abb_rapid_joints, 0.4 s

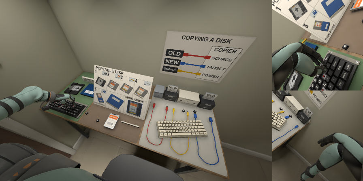R joints -18 53 46 129 103 -107 39, 298 -478 243, 0 0 -100, 100 0 0, 81, tips 13 -10 103, 18 89 104, 3 90 105. L joints -21 80 3 81 134 -51 -47, 327 590 83, 0 -1 -100, -92 39 0, 12, tips 13 -27 105, 20 -51 105, 6 -51 105. Torso joints 300. Base. Head 19 43. Camera 105 27 628, 64 23 -73, 32 -95 -2
T_ROB_R: MoveAbsJ [-17.9,52.7,46.4,128.5,103.1,-107.2,39.4], vmax, fine, tool0;
T_ROB_R: g_MoveTo 80.6;
T_ROB_R: Set_thumb [12.6,-10.3,103.3];
T_ROB_R: Set_index [17.8,89.0,104.3];
T_ROB_R: Set_middle [3.4,89.6,105.3];
T_ROB_L: MoveAbsJ [-21.1,80.1,3.0,81.0,133.6,-50.6,-47.0], vmax, fine, tool0;
T_ROB_L: g_MoveTo 11.5;
T_ROB_L: Set_thumb [12.9,-26.7,104.9];
T_ROB_L: Set_index [19.9,-51.2,105.0];
T_ROB_L: Set_middle [5.7,-50.5,105.3];
Set_torso [299.5];
Set_base [0.0,0.0,0.0];
Set_head [18.5,43.2];

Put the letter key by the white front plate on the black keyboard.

T_ROB_R: MoveAbsJ [-17.9,52.9,46.6,128.6,103.3,-107.3,39.5], vmax, fine, tool0;
T_ROB_L: MoveAbsJ [-8.9,77.3,-1.8,58.2,136.0,-56.1,-46.4], vmax, fine, tool0;
T_ROB_L: g_MoveTo 0.0;
T_ROB_L: Set_thumb [13.1,-32.9,103.4];
T_ROB_L: Set_index [19.5,-48.7,104.2];
T_ROB_L: Set_middle [5.4,-47.8,104.0];
Set_torso [298.2];
Set_base [0.1,0.0,0.0];
